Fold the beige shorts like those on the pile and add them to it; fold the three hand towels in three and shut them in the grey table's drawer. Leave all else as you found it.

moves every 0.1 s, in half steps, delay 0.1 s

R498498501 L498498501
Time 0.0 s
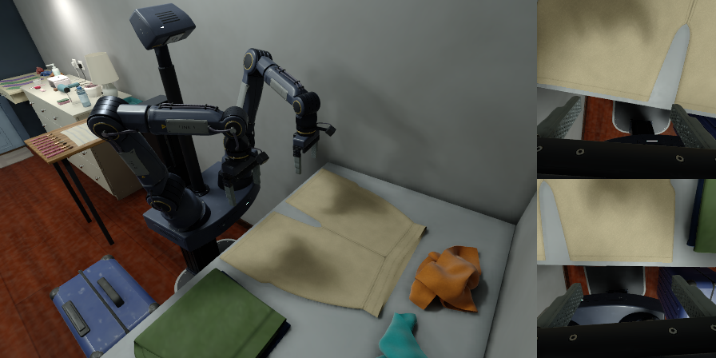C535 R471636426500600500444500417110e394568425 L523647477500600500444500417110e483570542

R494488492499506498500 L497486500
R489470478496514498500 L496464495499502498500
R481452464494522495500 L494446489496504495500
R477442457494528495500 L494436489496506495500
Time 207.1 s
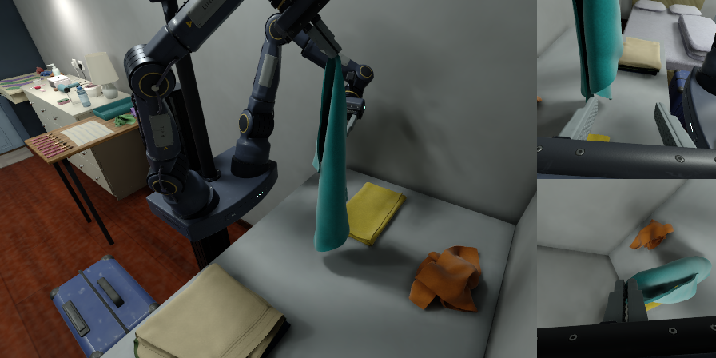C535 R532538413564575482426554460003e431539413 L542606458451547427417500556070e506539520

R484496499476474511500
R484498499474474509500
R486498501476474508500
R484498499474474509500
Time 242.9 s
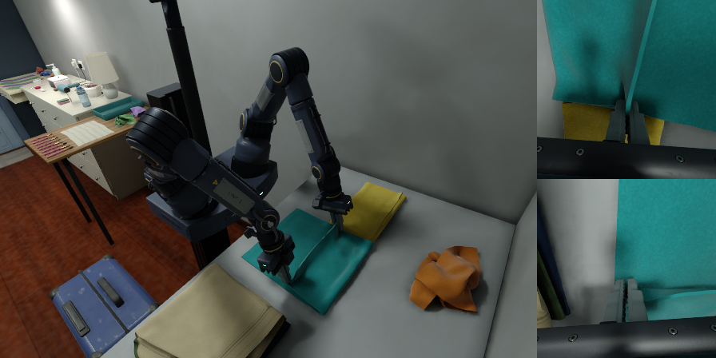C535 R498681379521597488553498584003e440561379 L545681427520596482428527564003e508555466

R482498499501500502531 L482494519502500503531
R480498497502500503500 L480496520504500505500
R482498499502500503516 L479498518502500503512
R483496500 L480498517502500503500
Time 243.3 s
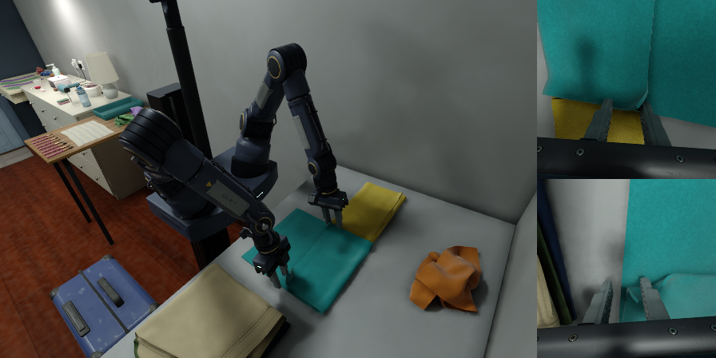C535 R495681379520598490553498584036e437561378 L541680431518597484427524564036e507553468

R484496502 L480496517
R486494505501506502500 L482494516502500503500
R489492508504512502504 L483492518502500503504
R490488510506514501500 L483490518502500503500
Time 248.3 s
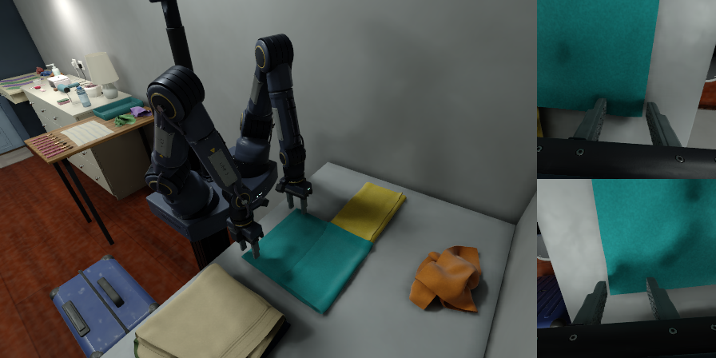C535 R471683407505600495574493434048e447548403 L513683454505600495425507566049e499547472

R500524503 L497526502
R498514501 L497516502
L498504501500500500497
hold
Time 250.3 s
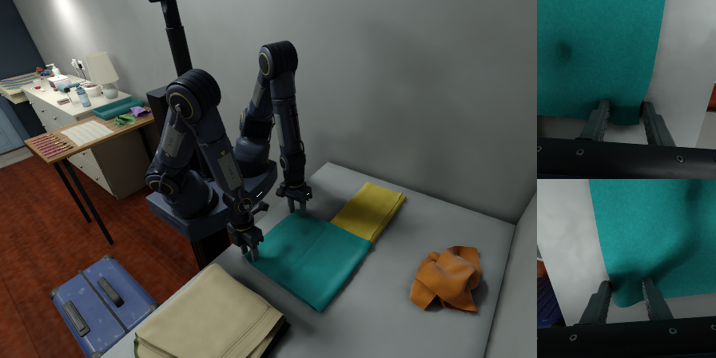C535 R471687407505600496574494434038e455552405 L513687454505600495425507566040e502551468

R512504489 L511504492
R508504494500500500490 L510504493499500498490
R508504494500500500490 L506504495502500499490
R508504494500500500490 L506504495502500499490
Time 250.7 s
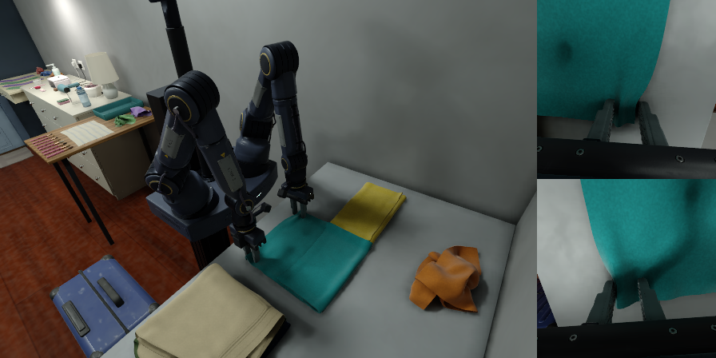C535 R473687405505600495574493434028e454552404 L514687453505600495425507566030e503552468

R507502492 L508504494500500500490
R505504494500500500490 L508504497501502502490
R500504497500500500491 L506504498500500500490
R502504499500500500491 L503504500500500500493
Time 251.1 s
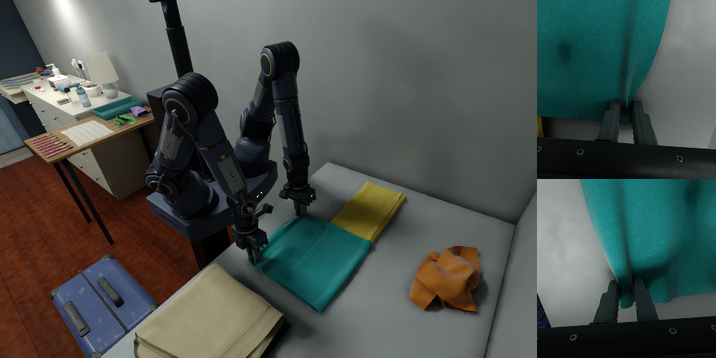C535 R474687404506600495574493434018e454552402 L516687451506600495426508567010e503552467

R502504499501500502491 L500504503500500500495
hold
R498504501501500502495
hold
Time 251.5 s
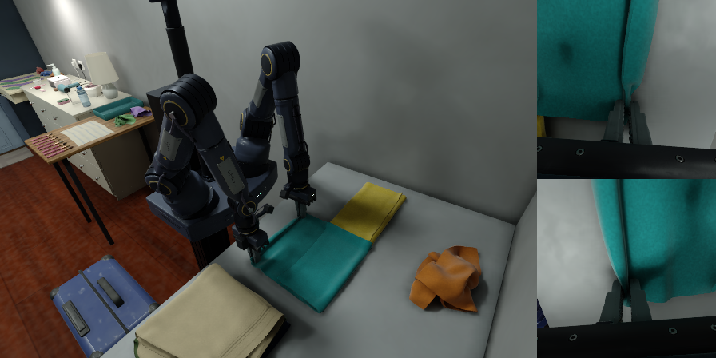C535 R475687404506600496574493434008e453552401 L516687451506600494426508566006e503552468

hold
hold
hold
R496488501 L500488503
R496472501 L501472502
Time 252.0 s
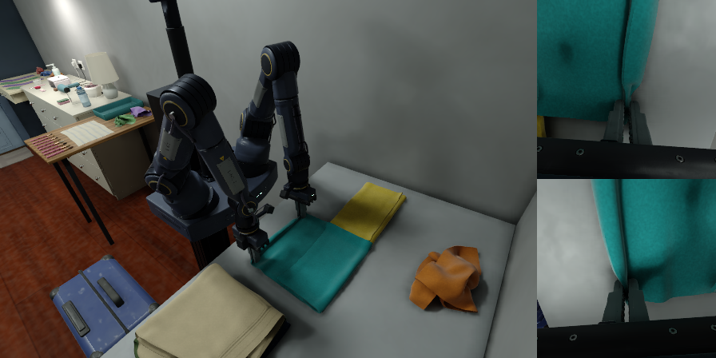C535 R475687404506600495574493434004e453553401 L516687451506600494426508566006e503552468

R500460500 L502460499
R503456498 L503456498501500502500
R510454493501500502500 L510454493502500503500
R513454488502500503500 L516454488505500504500e487480532
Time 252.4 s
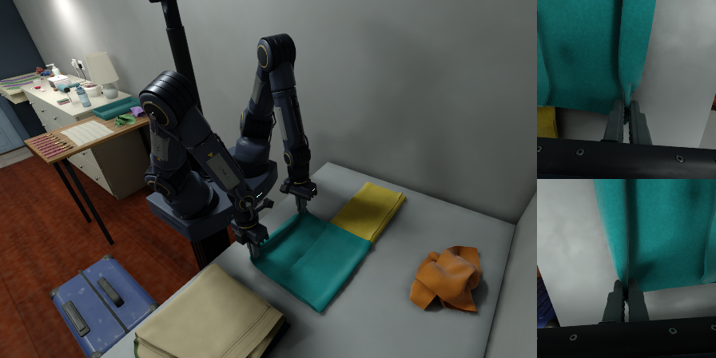C535 R475680403505600496574493434004e442549397 L517680451505600495426507567006e501547475

R520454483504500505500 L521454482505500504500
R526454478505500506500 L526454475504500505500
R532456473508500507500 L533458470505500506500
R536462468508500507500 L536462468508500507500
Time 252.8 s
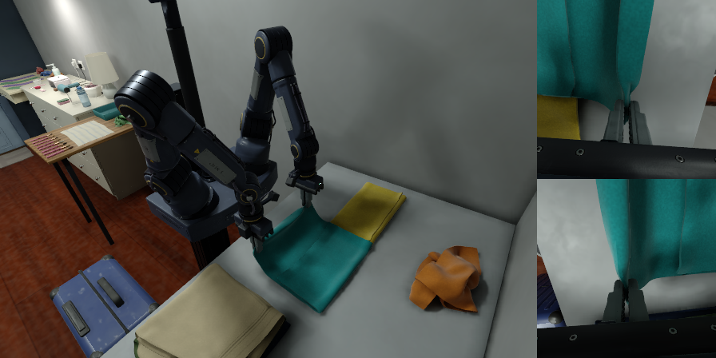C535 R479670399502600498575497433004e433548394 L521670447502600498426503567006e499543481

R539468465507500510500 L537466467510500510500
R541470464508500511500 L539470465508500511500
R544476462511500512500 L544476462510500513500
R544486462511500512500 L544484462511498512500
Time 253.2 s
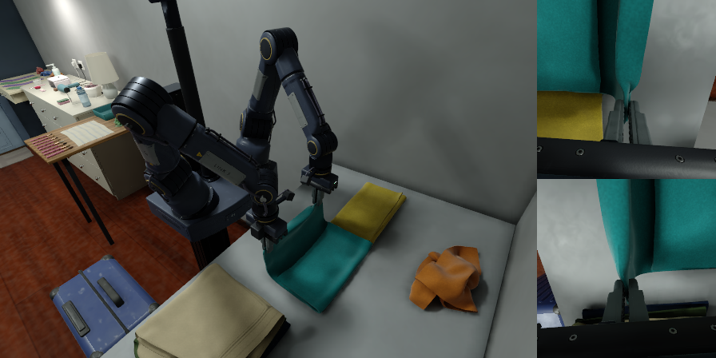C535 R489662391494600505574508434004e435552389 L531662438494600505426492567006e505546479

R544498459510500513500 L545496461511500512500
R543510460508500511500 L544508462510500510500
R542520463510500510500 L542518463508500511500e535552443
R539526465510500510500 L539524465508500511500
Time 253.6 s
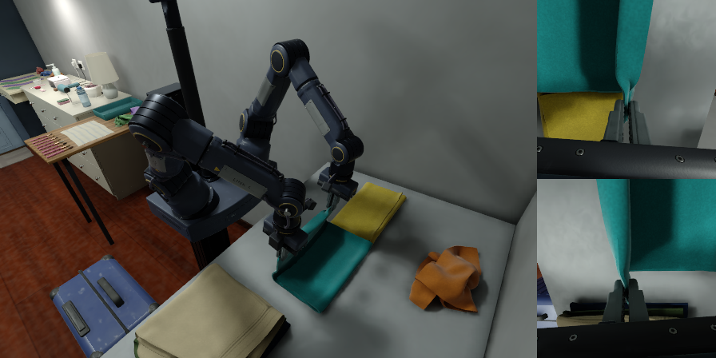C535 R497662383486598512573518435004e442558384 L539661430487598512427482566006e511553472

R536532468507500510500 L537528469509500508500
R531534471507500510500 L532528473509500508500
R527534477507500510500 L527530477507500510500
R524534479507500510500 L524532479508500511500
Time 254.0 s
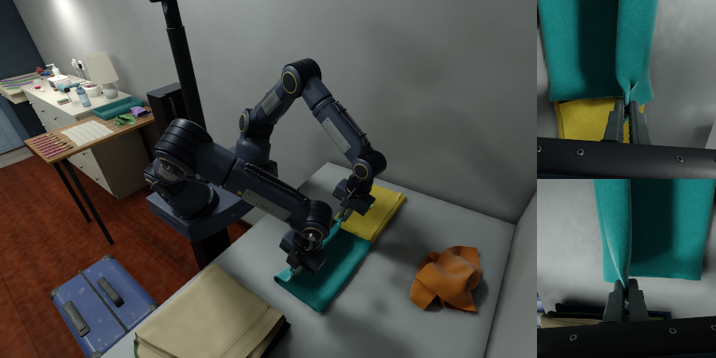C535 R506668376479596519572528436004e453569379 L547667423480596519428473564006e518565462

R521534482507500510500 L520532483508498511500
R518536484509500508500 L516532485509498508500
R516534488508500507500 L516530488508500507500
R511530492505500506500 L511526492505500506500
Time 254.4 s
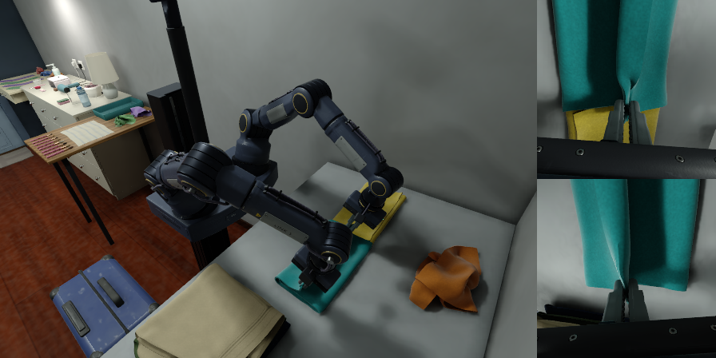C535 R511676371473593525569537438004e461582376 L552674419473593524430463562006e524578455

R505518496 L505516496
R500506500501500502500 L500506500501500502500
hold
R498498501
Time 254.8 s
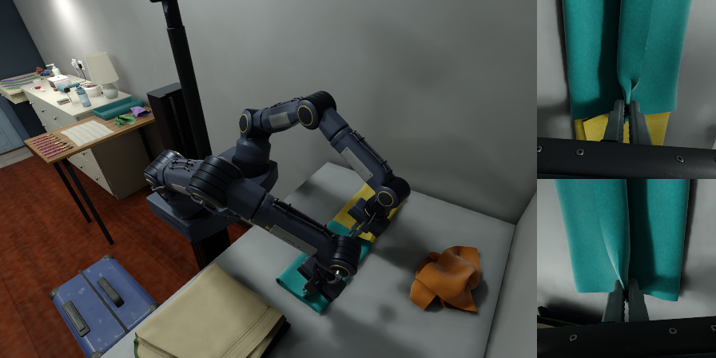C535 R512680370470591527568540439004e465588376 L554678417470592527432460561006e527584453

R498498501500500500510 L500498503500500500510
R498498501 L500498503500500500508
hold
hold
hold
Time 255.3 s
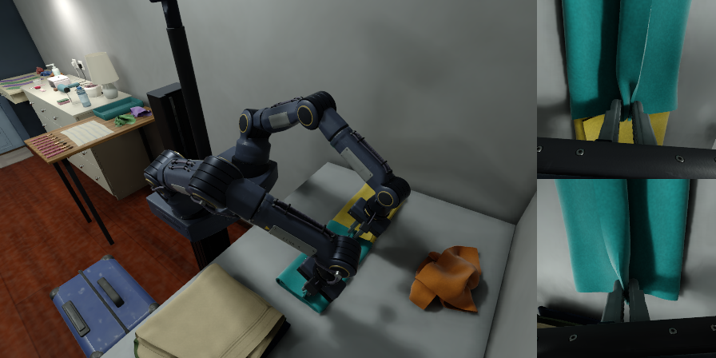C535 R512680370470591527568540439012e465588376 L554678417470592527432460561014e527584453

R500498503500500500497
hold
hold
hold
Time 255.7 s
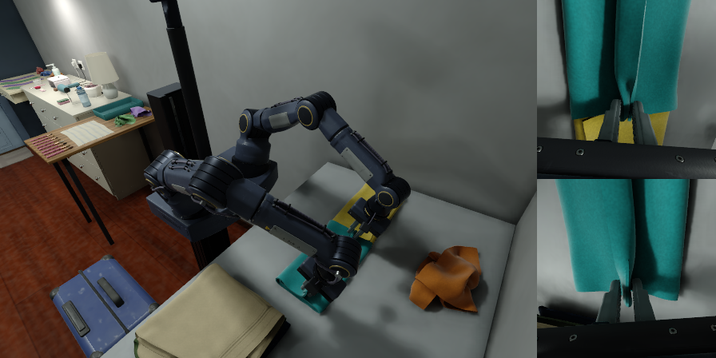C535 R512680370470591527568541439011e465588376 L554678417470591527432460561014e527584453

hold
R498500501500500500512 L498500501500500500510
hold
hold
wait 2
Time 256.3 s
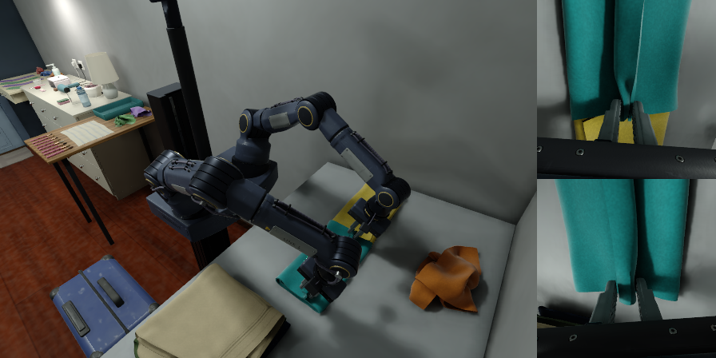C535 R512680370470591527568541439023e465588376 L554678417470591527432459561014e527584453

hold
hold
hold
hold
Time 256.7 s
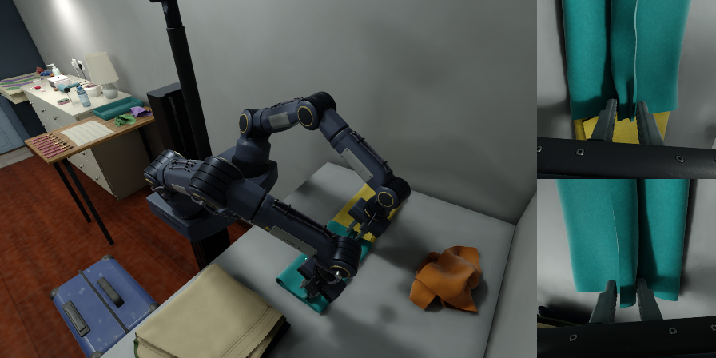C535 R512680370470591527568541439023e465588376 L554678417470591527432459561024e527584453

hold
hold
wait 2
R505502496 L505500496
R512504489 L513502490
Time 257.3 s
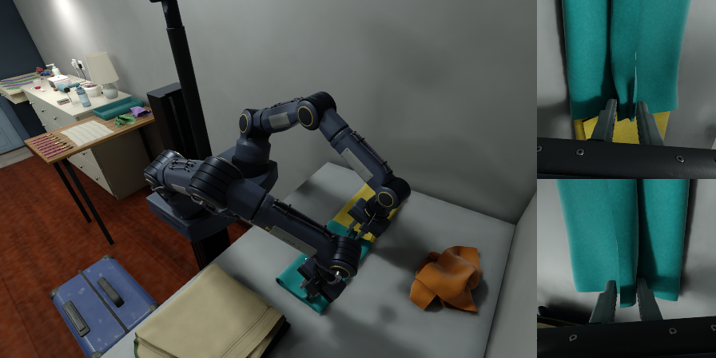C535 R512680370470591527568541439023e465588376 L554678417470591527432459561024e527584453

R516504485499500498500 L518502484499500498500
R520500483498500497500 L520500483498500497500
R521498482495500496500 L521498482496500495500
R524498479494500495500 L524496479495500494500
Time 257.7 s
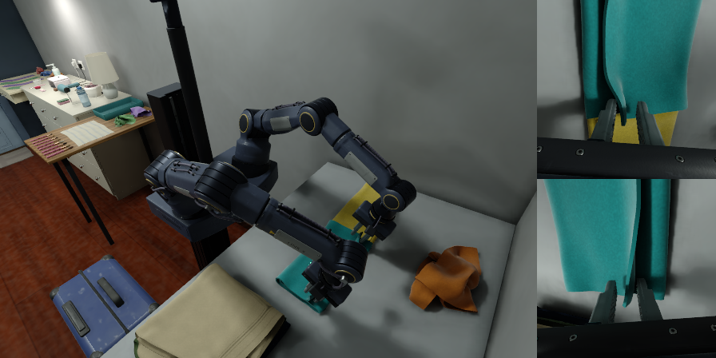C535 R516681366471592527569540439023e467592376 L558678414471592526431461561024e528589452

R529498475495500494500 L529498475494500495500
R531496474495500494503 L532498473492500493503
R527492477492500493500 L527494477493500490500
R519484486490500490511 L518488484493500490511
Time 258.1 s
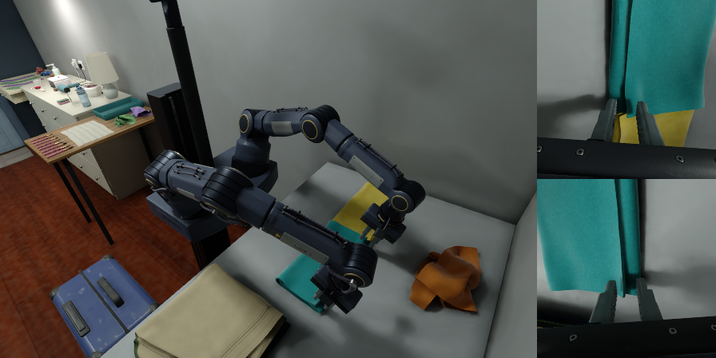C535 R522681361474594523570535437023e470596377 L564678408475594523430466563024e530595451

R510468490492500489500 L510476490490500490500
R504454495492500489510 L505466496490500490516
R503460498490500490500 L502470499490500490500
R501474502490500490511 L500482500492500489512
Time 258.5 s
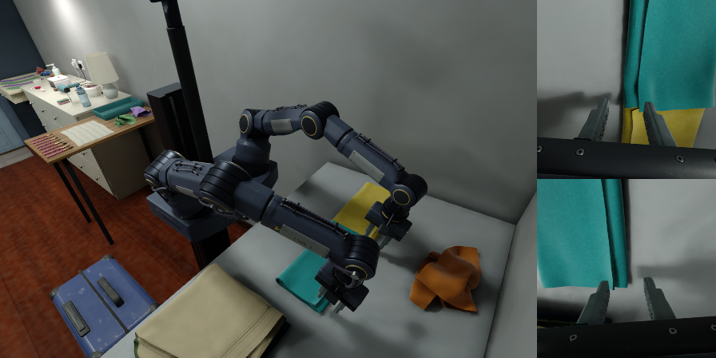C535 R525675358481597517572525436044e468590378 L567674406481597517428475564044e529590452

R496488505491500492500 L497490502493500490500
R490496510493500490511 L488496507492500493511
R485498516493500490500 L480500510491500492500e478462507
R478498521494500492510 L474500515493500490510
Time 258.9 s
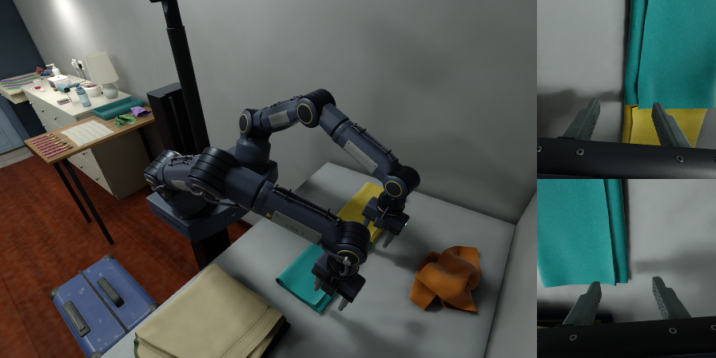C535 R524672359489599510574515434066e462580378 L566672406488599510426485566067e525579454

R475500527492500493500 L469500519494500492500
R473502528492500493509 L467500520494500492509
R471502532495500494500 L464502522495500494500
R469502531495500494508 L463502523494500495507
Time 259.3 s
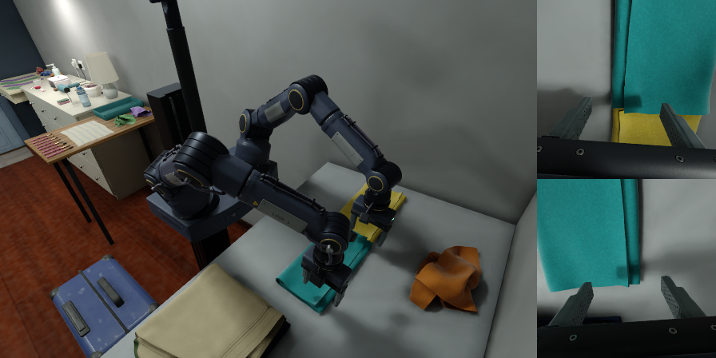C535 R520672364494600505574508434085e458574379 L560672409494600506426492566086e520572457

R468504534495500494500 L463504523494500495500
R468504534495500494506 L463504523495500494507
R471504532496500495500 L464504522496500495500
R473504528496500498500 L467504520496500495500
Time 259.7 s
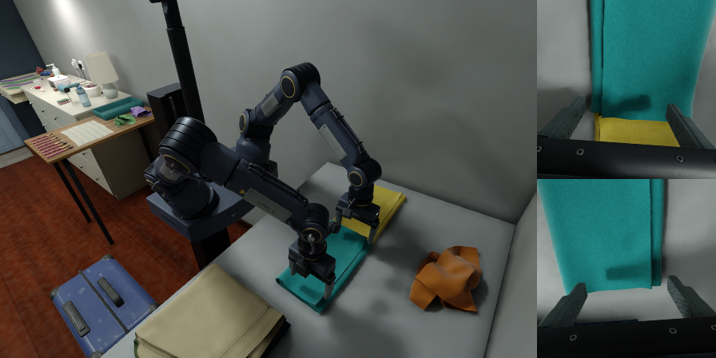C535 R513673371499600502574502433099e452566382 L552673414499600501425498566100e514563461

R483502518497500500500 L480504513
R493500508499500498500 L492500506
hold
hold
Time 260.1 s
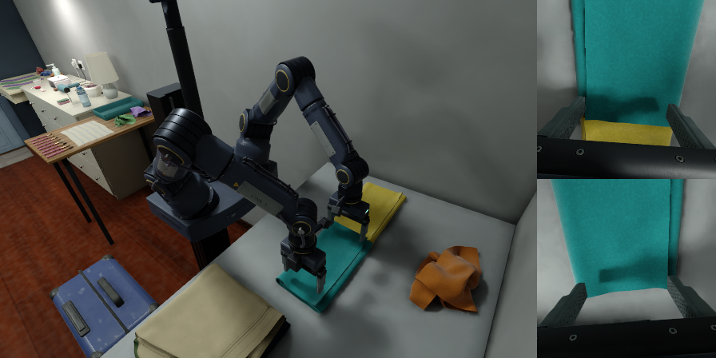C535 R510674374500600500575500433099e451564383 L548674416501600500425501566100e513561462

R498506501 L497508502
R498516501 L498518504
R497526500 L499526506
R497530500 L499528506
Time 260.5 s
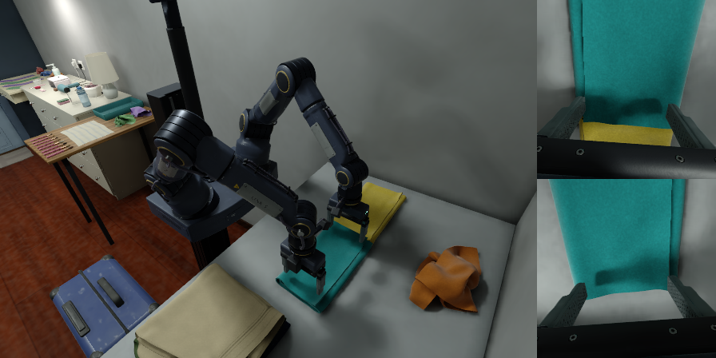C535 R510677374500600500575500433099e452566382 L548676416500600500425500566100e514563460

R496530501 L499530506
R497528502 L499530506
R497526502 L499528506
R497522502 L498522504
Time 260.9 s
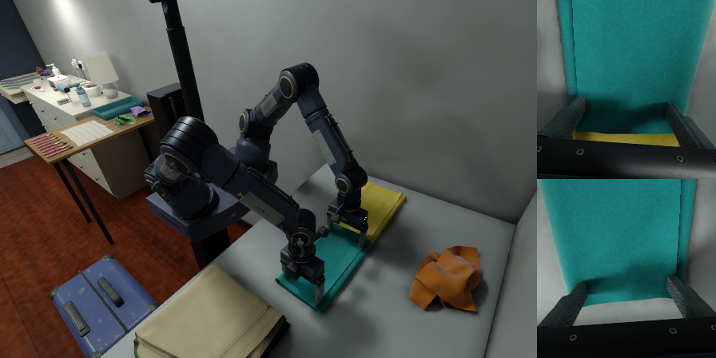C535 R510683374500600500574500433099e455569381 L548683417500600500425500566100e516566458

R498512501
hold
hold
hold
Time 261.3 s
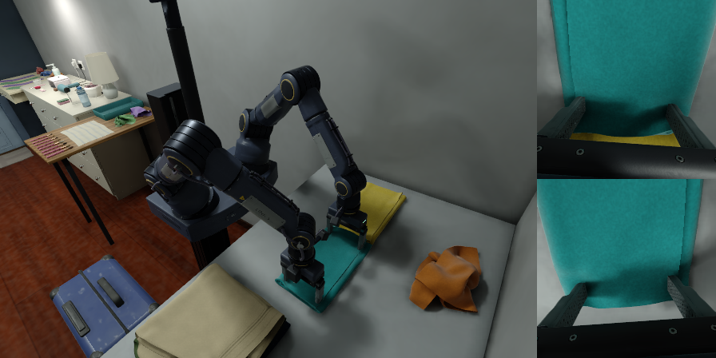C535 R509685374500600500574500433099e455570381 L548685417501600500425500566100e516567458

R484504499 L484504499
R472504496 L472504496e482498489
R463504501 L464504502e480494490
R463504511 L464504512e483492498
R461506522 L463504523e486488505
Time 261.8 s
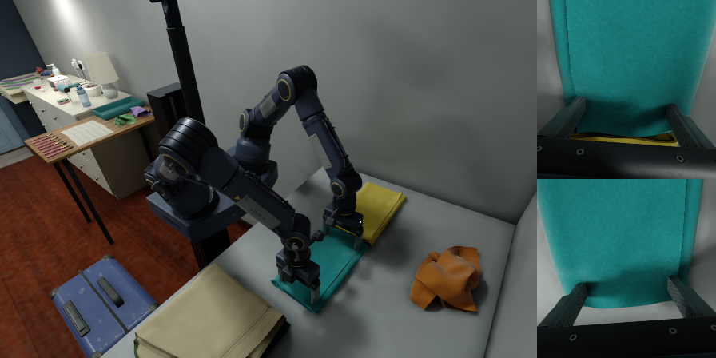C535 R505685374501600500574500433099e452567381 L543685417501600500425501566100e512565457

R459504529 L462504529e488486507
R457504535 L458504534e485484506
R453504538 L455504539e483482508
R452504539 L453504541e484482509
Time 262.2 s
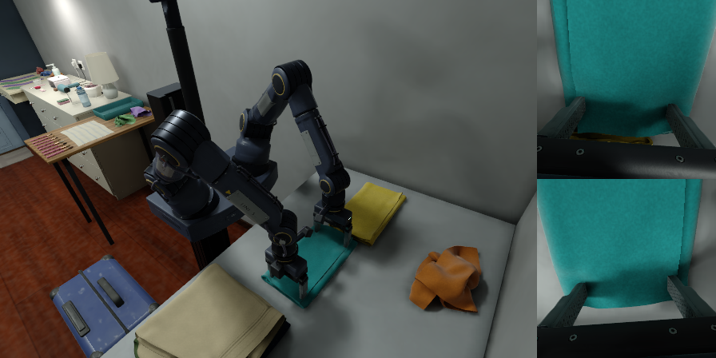C535 R498685378501600500574499433099e450564383 L537685422501600500425501566100e510562459

R449504541 L451504542e483482510
R451504542 L451504542e482484509
R455504539 L456504541e483486508
R456504541 L456504541e483488508
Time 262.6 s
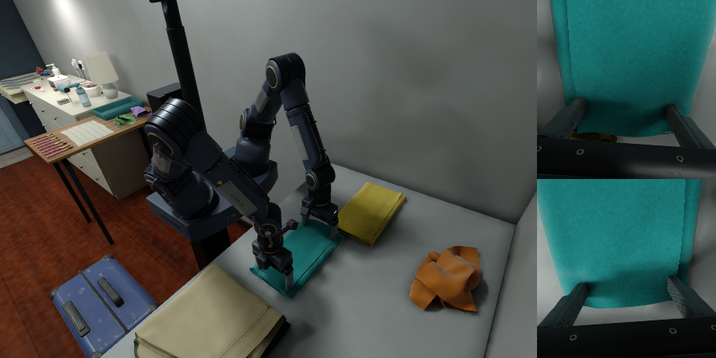C535 R488685387501600500574499433099e447558387 L526685430501600500425501566100e505557462

R457504540 L457504540e485488506
R457504540 L460504540e486490505
R461504537 L462504539
R464504535 L465504537
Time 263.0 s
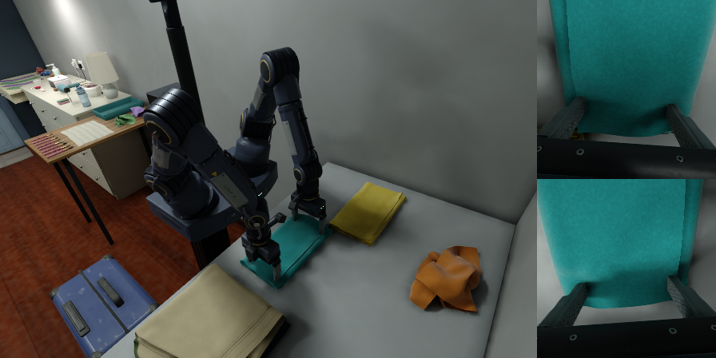C535 R481685394501600500575499433099e447556390 L519685437501600500425501566100e502554463

R467504533 L468504534
R470504530 L473504531
R475504527 L475504527
R483504518 L483504518
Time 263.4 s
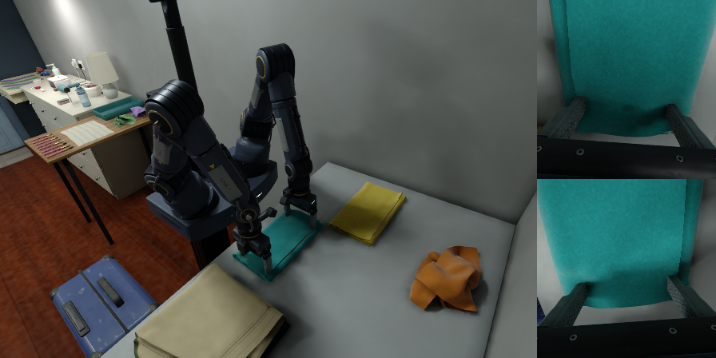C535 R474685400501600500575500433099e447553395 L513685444501600500425501566100e499552465

hold
hold
hold
R497484502 L498504507
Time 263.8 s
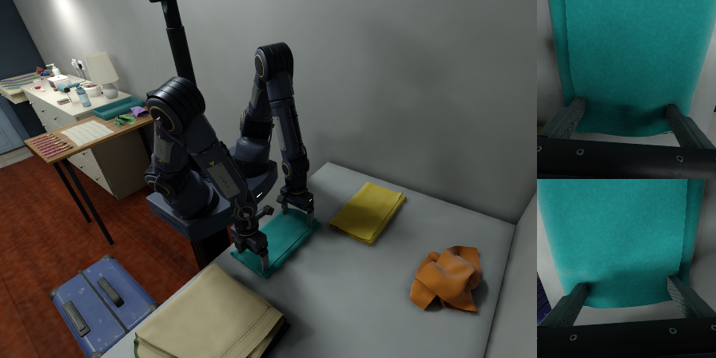C535 R473685402500600500575500433099e447552396 L511685445500600500425501566100e499552465

R498464501500500500497
R504452499500504500500 L500504510
R510448497500510497494 L504504515
R520446493502518496500 L511504522
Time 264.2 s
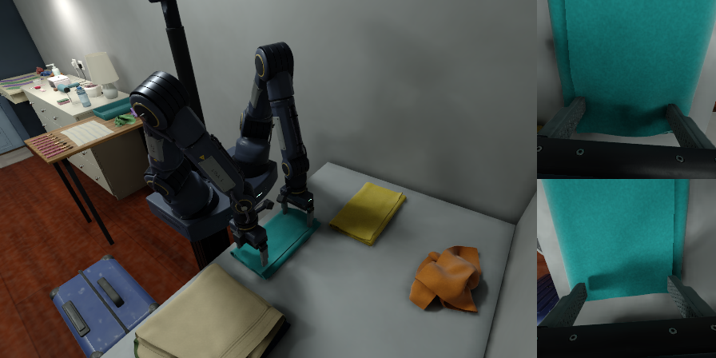C535 R473677401501600500573500432095e440549396 L511685446500600500425500566100e499552466

R529446488501524494496 L521504532
R542446483502526493500 L531504541
R551446481502528493495 L537504549
R556448481502530493500 L540504553
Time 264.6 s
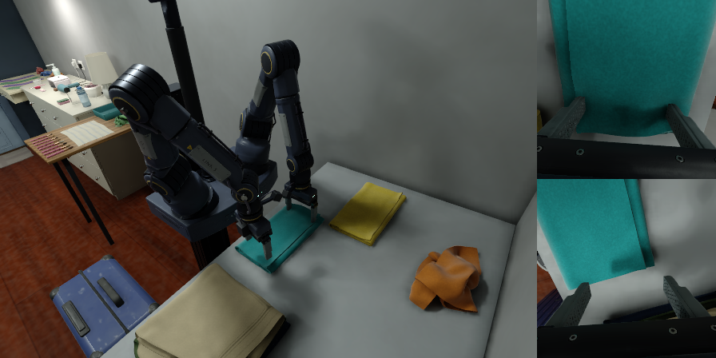C535 R481666398505600501560498420084e431545397 L516685452500600500425500566100e503551469

R558450481501530492497 L541504554502500499500
R563454480501528492500 L541504554505500496500
R565458483501526494496 L540504553507500492500
R570460487501526494500 L540504553508500491500
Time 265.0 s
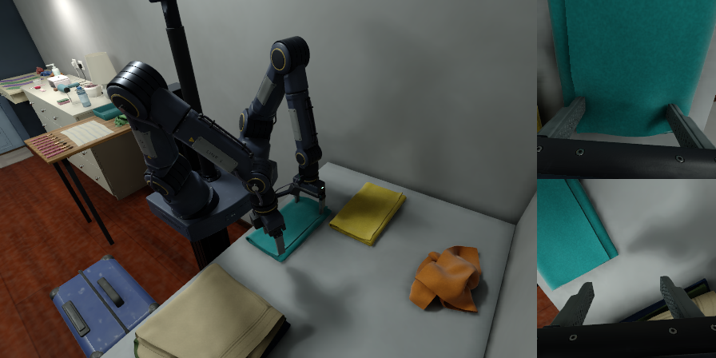C535 R494656393511599501541496409077e429544399 L525685462501600501425500566100e511550475

R576462490502526493497 L541504554508500491500
R583462490501526492500 L542502556508500491500
R587464492501526492496 L542502556510500493500
R585470493502526493500 L544504555510500493500
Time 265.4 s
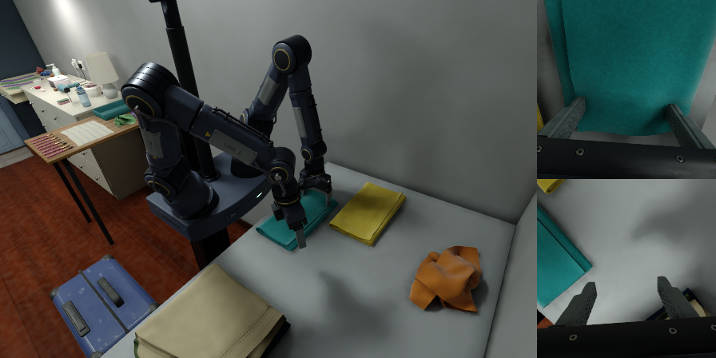C535 R510647391515599499522496403070e436546399 L533685473507600507425500566100e512550477

R582474493502526493500 L543504553508500491500
R582476493500524493500 L541502551510500490500
R580480492500524493496 L539502551510500490500
R576482495501522494500 L539502548508500491500
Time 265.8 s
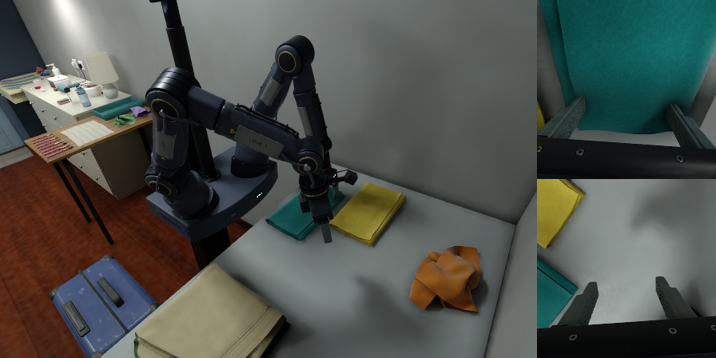C535 R528642389520598497504496400066e446549401 L542685483512598513425500566100e514551477

R576482495501522494500 L539502548510500493500
R575484496501520494500 L538502547508500494500
R572486496501518494496 L534502545507500492500
R568488496501518494500 L531502541507500492500
